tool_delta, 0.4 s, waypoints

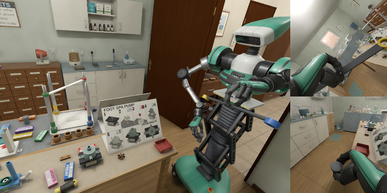R 446 675 806, 33 82 -47, -82 0 -57, 20, tips 15 28 124, 24 63 126, 6 63 125, -10 43 56, -22 42 51. L 359 254 503, -49 82 -29, 87 50 -4, 16, tips 16 -30 124, 24 -61 125, 8 -61 125, -10 -43 56, -22 -42 51. Base. Camera 772, 4 44 90, 100 -8 0

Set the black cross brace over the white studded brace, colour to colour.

R500500500499500500485t502518494i499491498m499491496r500500500l500500500 L499500500499500498485t503471488i497514494m498513493r500500500l500500500 B500489500
